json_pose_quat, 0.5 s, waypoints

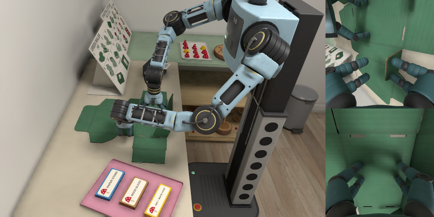R 404 -30 777, 0 1 -100, -100 3 0, 75, tips 19 -46 131, 19 46 131, -19 45 131, -19 -44 131. L 515 83 822, -2 -64 -77, 2 77 -64, 41, tips 19 29 113, 19 -29 113, -19 -28 113, -19 29 113. Base. Camera 403 960 1558, -3 -80 -60, -100 1 5
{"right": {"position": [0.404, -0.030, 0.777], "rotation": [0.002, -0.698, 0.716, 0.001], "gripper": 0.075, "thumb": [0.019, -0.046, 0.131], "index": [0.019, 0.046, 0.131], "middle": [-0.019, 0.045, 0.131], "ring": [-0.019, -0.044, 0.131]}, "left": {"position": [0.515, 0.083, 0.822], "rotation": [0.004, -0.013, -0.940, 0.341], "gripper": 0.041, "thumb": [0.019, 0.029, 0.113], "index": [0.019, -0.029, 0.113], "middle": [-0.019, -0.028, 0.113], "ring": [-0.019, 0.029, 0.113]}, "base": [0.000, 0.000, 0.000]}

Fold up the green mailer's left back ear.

{"right": {"position": [0.404, -0.030, 0.767], "rotation": [0.001, -0.698, 0.716, 0.003], "gripper": 0.060, "thumb": [0.019, -0.043, 0.132], "index": [0.019, 0.042, 0.132], "middle": [-0.019, 0.042, 0.132], "ring": [-0.019, -0.048, 0.131]}, "left": {"position": [0.514, 0.027, 0.790], "rotation": [0.004, -0.013, -0.939, 0.343], "gripper": 0.040, "thumb": [0.019, 0.028, 0.113], "middle": [-0.019, -0.029, 0.113], "ring": [-0.019, 0.028, 0.113]}}
